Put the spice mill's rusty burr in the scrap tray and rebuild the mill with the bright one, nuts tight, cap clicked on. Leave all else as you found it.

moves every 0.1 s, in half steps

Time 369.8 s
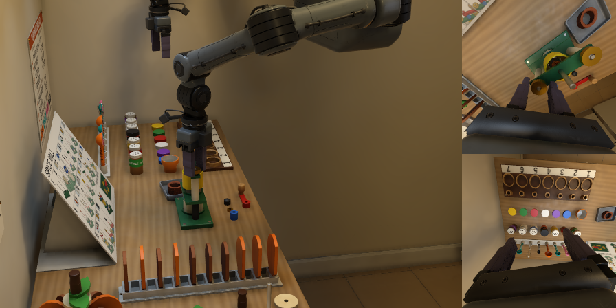C524 R441638769500600500542500409094e498529798 L478683626500600500548500588038e523576581

L500502500500400500500
L500502500500398500500
L500500500500398500500
L500500500500400500500
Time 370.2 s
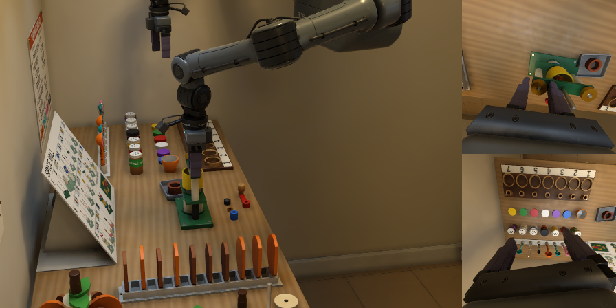C524 R441638770500600500542500409094e498529798 L478683626500600500473500596038e526583580

L500500500500400500500e506520498
L500500500499400498500
L500500500500398500500e498500501
L500500500500398500500
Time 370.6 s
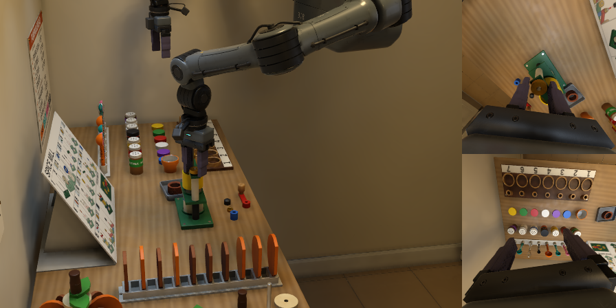C524 R441638770500600500542500409094e498529798 L478683626500600500413500550038e526586579

L500500500500400500500e502498499
L501500502500400500500
L500500500500398500500e498498501
L502502499500398500500
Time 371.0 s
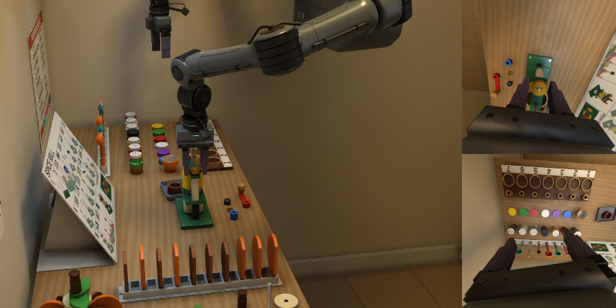C524 R441638770500600500542500409094e498529798 L478683626500600500403500474038e527587579

L500498500500400500500e498496501
L501500502502400499500e498496501
L497498500500398500500e497494502
L502502499500398500500e500502500
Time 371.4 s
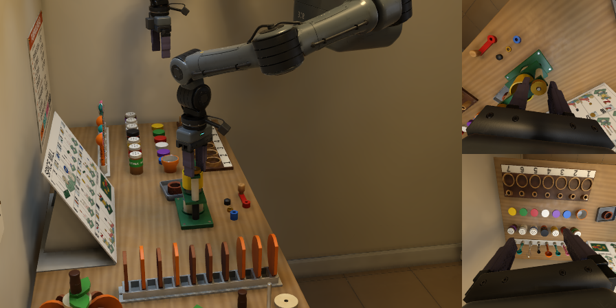C524 R441638770500600500542500409094e498528798 L478683626500600500441500419038e527586579

L500500500500406500500e497498502
L500500500500442500500
L498500501500480500500e498496501
hold
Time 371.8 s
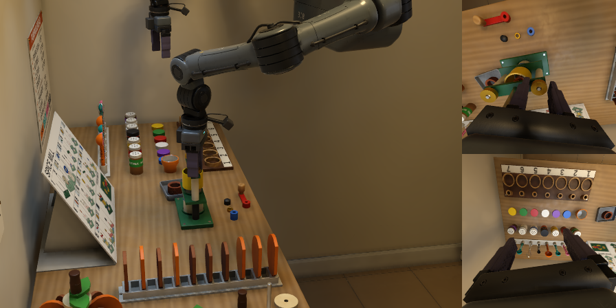C524 R441638769500600500542500409094e498528798 L478683626500600500483500402038e526586580

L500500500500500500462
hold
hold
hold
hold
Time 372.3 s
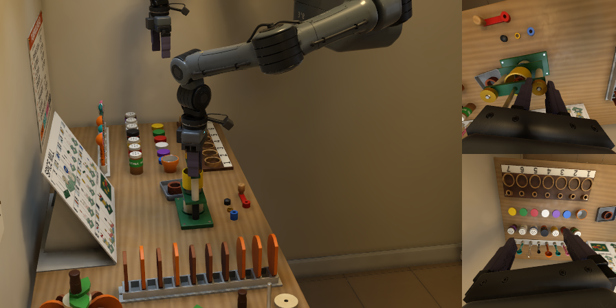C524 R441638770500600500542500409094e498528798 L478683626500600500483500402029e526586580

hold
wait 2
L500500500500546500500
L500500500500592500500e493472501
L500500500500604500500
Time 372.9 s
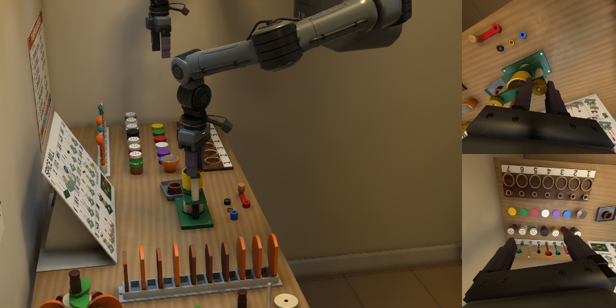C524 R441638769500600500542500409094e498529798 L478683626500600500450500413029e525583580

L500500500500604500500
L500500500500606500500
L500500500500606500500e487466513
L500500500500606500500
